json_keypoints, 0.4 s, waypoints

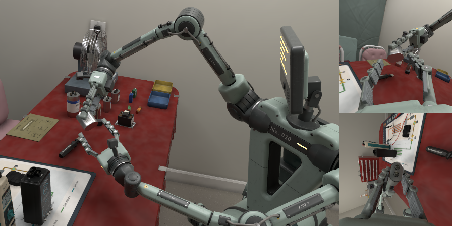R 553 -485 173, 65 54 -54, -46 -28 -84, 31. L 554 -424 155, -3 -99 15, -89 10 45, 73. Camera 980 354 734, -61 -63 -48, -77 63 14
{"right": {"points": [475.0, -549.6, 238.3, 564.6, -478.0, 194.8, 541.0, -492.5, 152.1]}, "left": {"points": [558.1, -305.3, 136.9, 512.7, -419.3, 175.6, 595.3, -428.5, 133.6]}}

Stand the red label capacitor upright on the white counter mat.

{"right": {"points": [513.6, -520.0, 226.3, 597.2, -456.0, 165.7, 585.8, -479.6, 137.3]}, "left": {"points": [535.3, -159.0, 154.1, 489.8, -272.9, 193.1, 572.4, -282.2, 151.1]}}
